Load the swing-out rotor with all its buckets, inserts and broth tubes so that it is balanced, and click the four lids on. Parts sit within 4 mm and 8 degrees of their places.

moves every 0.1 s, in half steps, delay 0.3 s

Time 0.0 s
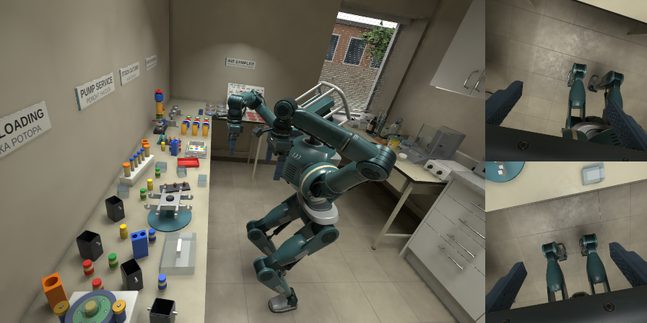C527 R500613504500600499486501599110e524571574 L537595430499600500486499599110e604561400

hold
R500496500 L500494500
R500482500e500482500 L500482500e500482500
R500466500e500464500 L500466500e500464500
R500454500e500456500 L500454500e500456500
R500448500e501456498 L500448500e498456504
R500454500e501458498 L500454500e499458502
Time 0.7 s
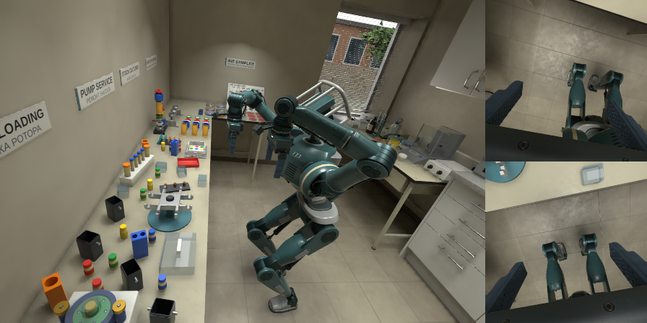C527 R500609504500600499486501599110e524567574 L537590430499600501486499599110e604557400

R500458500e500460500 L500460500e500460500
R500460500e500460500 L500462500e500460500
R500462500e500460500 L500462500e500460500
R500472500e499462502 L500472500e502464496
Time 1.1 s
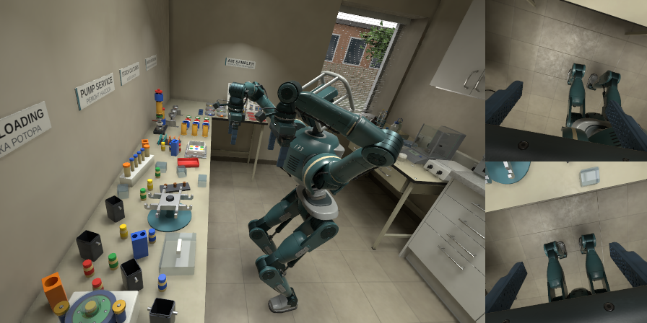C527 R500598504501600500486501599110e524557574 L537580430499600501486499599110e604547401

R500488500e496478503 L500488500e503478495
hold
hold
hold
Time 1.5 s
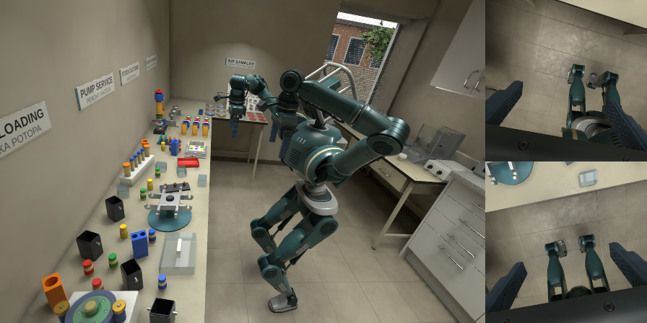C527 R501592504500600500486501599110e524550574 L537574430499600500486499599110e604540400

hold
hold
L501498498
L501500494502498501500
L502500490501496503500
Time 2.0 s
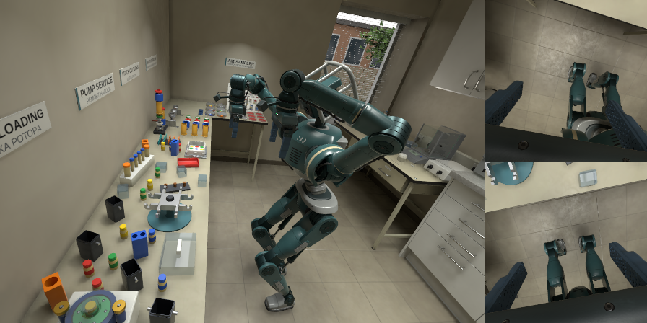C527 R500592504500600499486501599110e524550574 L537574430499600501486499599110e604540400

L505500485503492504500e515506496
L505500480505490504500e521508492
L506500474506488507500e525512490
L508502469506486507500e528518487
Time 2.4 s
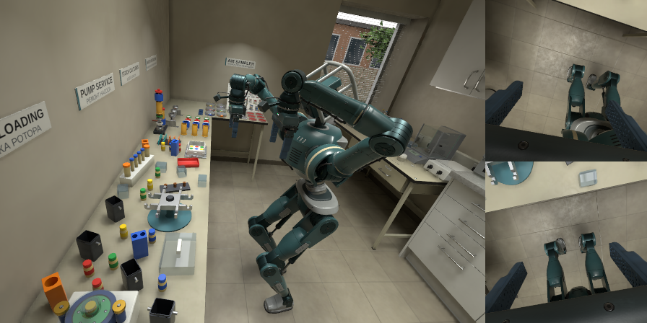C527 R500592504500600499486501599110e524550574 L538574427498600502483498598110e606541399

L510504465507486508500e532522484
L511506463509484509500e535526483
L511508459511482510500e537530482
L511512459513482510500e536534480
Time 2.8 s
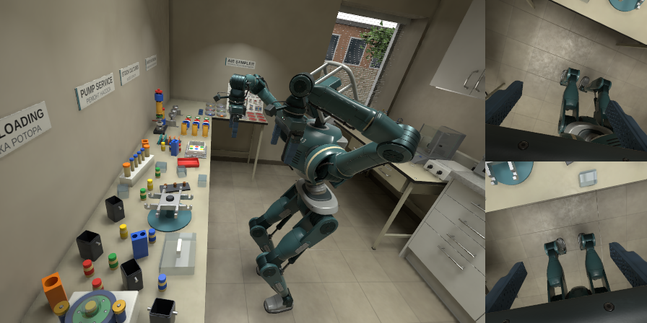C527 R500592504501600499486501599110e524550574 L540575421492599506473492596110e612545396

L511516459514482509500e534540479
L510522460515482510500e533546478
L508526464517482510500e531550477
L505530467518484509500e527554475
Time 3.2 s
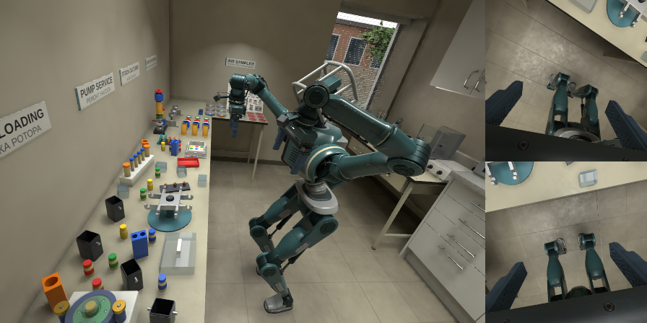C527 R501592504500600499486501599110e524550574 L542577412483597514461480590110e620553392

L500534471520486509500e520558476
L495538478521488508500
L489540486521490508500
L485542495521492508500e499566475
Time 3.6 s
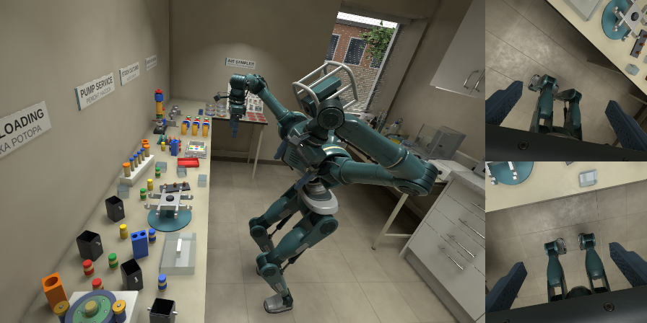C527 R500592504500600499486501599110e524550574 L543584404473593526453464580110e626566386

L479542503519496507500e488568474
L472542511518500504500e482560478
L468540520518502504500e472556480
L464536529516506503500e463554480
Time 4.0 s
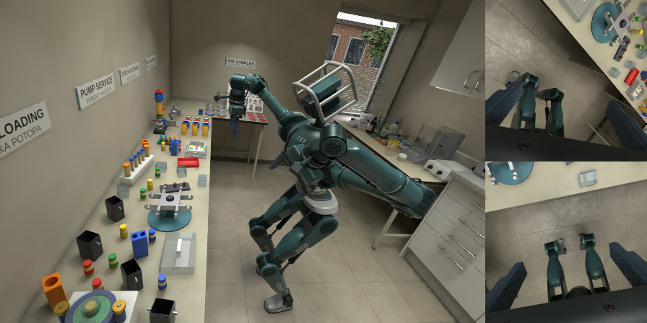C527 R501592504500600499486501599110e524550574 L540594403466586539451449571110e626580381

L463532536513510502500e456546481
L464532538509512500500e448534484
L467528542505516498500e449524487
L469526543501518498500e443518490
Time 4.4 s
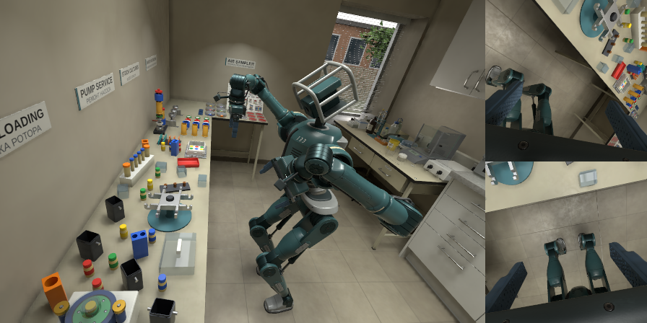C527 R500592504500600499486501599110e524550574 L532602409467580550455440566110e618592376

L471522542497520496500e441514494
Re501498498 L474522541493522497500e440502496
L476520537491522496500e444492502
L477516538487522496500e443480504
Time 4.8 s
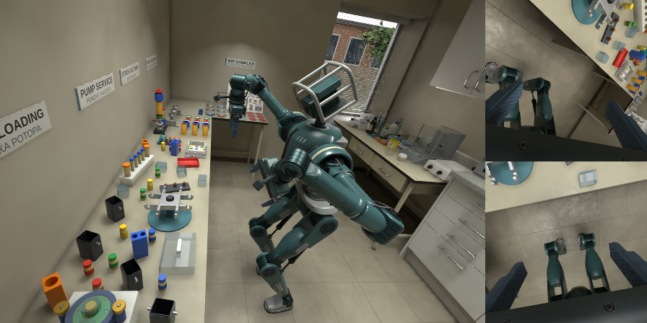C527 R500592504500600500486501599110e524550574 L525608419476580555463440571110e605596374

L480514533482520496500e448470506
L486512524480518495500e455468507
L487510518479516497500e460462510
L488508512479514497500e466460510
